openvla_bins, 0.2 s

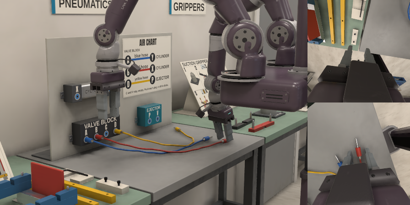R 278 134 1823, 22 92 32, 60 13 -79, 40. L -129 32 1334, 1 98 18, 60 -15 79, 39. Base. Camera 488, 0 -98 -18

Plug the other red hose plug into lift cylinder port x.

128 132 129 128 128 128 108 128 128 128 128 128 128 107 128 128 128
